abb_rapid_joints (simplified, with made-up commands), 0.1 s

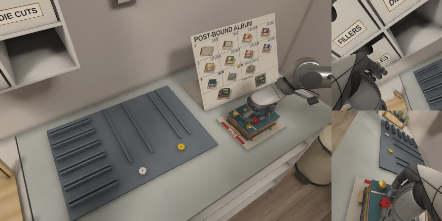R joints -5 74 -19 117 84 -45 -37, 442 -426 838, 1 -2 -100, 54 84 -1, 9, tips 17 33 122, 19 69 123, 7 47 74, -11 45 66. L joints 64 64 -48 117 58 -85 63, 673 250 1166, 0 0 -100, -100 0 0, 104, tips 9 10 133, 25 -112 135, 7 -113 135, -11 -113 131. Torso joints 787. Base. Camera 253 168 1473, 51 -44 -74, -65 -76 0
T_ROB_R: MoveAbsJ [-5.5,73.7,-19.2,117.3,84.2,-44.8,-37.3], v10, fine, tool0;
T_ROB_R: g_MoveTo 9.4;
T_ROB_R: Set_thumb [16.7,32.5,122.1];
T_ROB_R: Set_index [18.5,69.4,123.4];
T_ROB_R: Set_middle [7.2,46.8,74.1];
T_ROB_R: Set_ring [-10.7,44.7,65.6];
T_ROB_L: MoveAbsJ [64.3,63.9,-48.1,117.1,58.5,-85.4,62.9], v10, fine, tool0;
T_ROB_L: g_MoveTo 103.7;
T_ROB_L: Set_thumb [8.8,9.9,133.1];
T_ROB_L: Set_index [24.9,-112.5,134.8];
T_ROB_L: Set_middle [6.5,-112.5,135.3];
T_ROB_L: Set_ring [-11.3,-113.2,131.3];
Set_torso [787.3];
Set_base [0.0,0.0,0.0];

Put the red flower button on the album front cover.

T_ROB_R: g_MoveTo 5.6;
T_ROB_R: Set_thumb [16.7,35.0,121.7];
T_ROB_R: Set_index [18.7,67.5,122.9];
T_ROB_R: Set_middle [7.1,46.8,74.0];
T_ROB_R: Set_ring [-10.7,44.8,65.5];
